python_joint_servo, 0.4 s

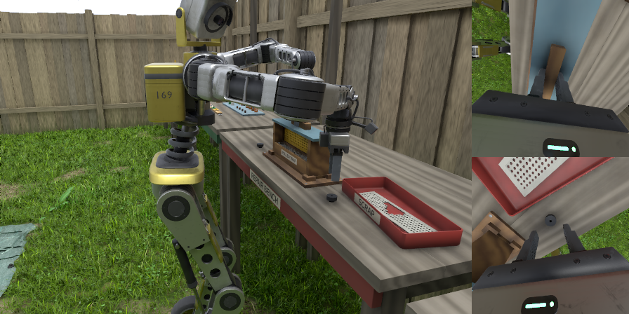R joints 86 61 -94 116 85 -84 -109, 392 -247 73, 0 0 -100, -26 -97 0, 50. L joints 103 24 -98 108 -79 84 1, 383 46 154, 0 0 -100, 99 16 0, 21. Torso joints 436. Base. Camera 16 -1108 404, 11 95 -30, 99 -12 0
right.servo_j([1.498, 1.057, -1.644, 2.022, 1.476, -1.462, -1.908])
right.gripper.move(0.050)
left.servo_j([1.797, 0.427, -1.706, 1.879, -1.385, 1.471, 0.023])
left.gripper.move(0.021)
torso.move(0.436)
base.move(0.000, 0.000, 0.000)

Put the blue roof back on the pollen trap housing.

left.gripper.move(0.050)
